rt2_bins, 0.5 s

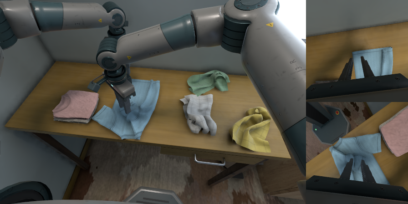R 473 172 897, 0 0 -100, 66 75 0, 31. L 671 219 915, 0 0 -100, 1 -100 0, 31. Base. Head 7 53. Camera 130 12 1412, 60 7 -80, 12 -99 0

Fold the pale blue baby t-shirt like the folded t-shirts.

0 129 129 117 128 128 128 193 128 128 128 128 128 128 193 128 128 128 128 128
